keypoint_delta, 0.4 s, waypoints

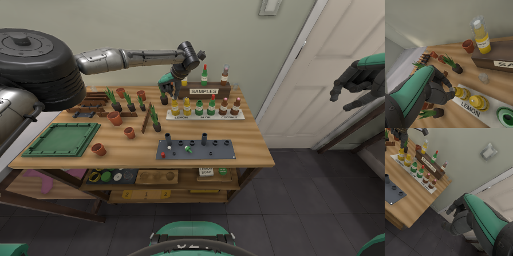R 370 192 259, 0 100 0, -18 0 98, 10, tips 15 29 125, 15 65 125, 6 43 74, -10 40 66, -21 39 59. L -88 347 507, -1 100 -1, 78 0 -62, 2, tips 15 -35 125, 16 -59 126, 7 -44 66, -10 -41 59, -21 -41 54. Base. Head 0 42. Camera 464, 0 75 66, 100 0 0

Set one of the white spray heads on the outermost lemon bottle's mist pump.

R500500501501500504502500495t500500500i500499500m501500499r500499500l500500500 L500498500504500497496500503t500503500i499497500m500500500r500500501l500500500 B500500500
